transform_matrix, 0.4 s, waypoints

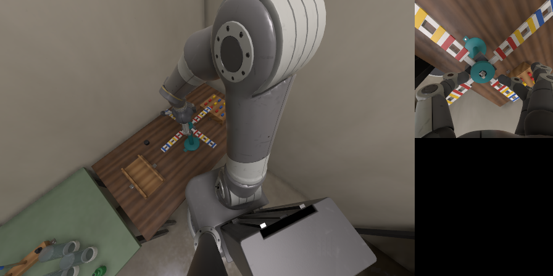R 469 68 242, 14 -12 -98, 94 -28 17, 61, tips 0 -44 170, 30 105 171, 0 41 168, -30 105 171. Base. Camera 3 133 868, 47 -18 -86, -36 -93 0
matrix: 0.297 0.944 0.143 0.469 0.952 -0.281 -0.125 0.068 -0.078 0.174 -0.982 0.242; gripper: 0.061; thumb: 0.000 -0.044 0.170; index: 0.030 0.105 0.171; middle: 0.000 0.041 0.168; ring: -0.030 0.105 0.171
base: 0.000 0.000 0.000

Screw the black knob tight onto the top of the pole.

matrix: 0.298 0.944 0.142 0.469 0.952 -0.281 -0.125 0.068 -0.078 0.172 -0.982 0.273; gripper: 0.062; thumb: 0.000 -0.043 0.168; index: 0.030 0.124 0.158; middle: 0.000 0.041 0.170; ring: -0.030 0.124 0.158
